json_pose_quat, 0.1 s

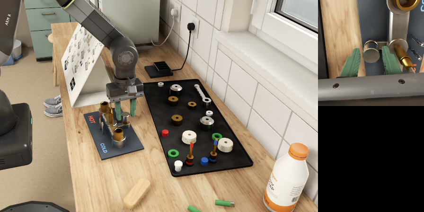R 485 -98 62, 0 0 -100, -99 -11 0, 38. Base. Camera 299 -918 670, 29 78 -56, 95 -32 4
{"arm": {"position": [0.485, -0.098, 0.062], "rotation": [0.001, 0.744, -0.669, 0.000], "gripper": 0.038}, "base": [0.000, 0.000, 0.000]}

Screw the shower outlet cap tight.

{"arm": {"rotation": [0.001, 0.881, -0.473, 0.000]}}
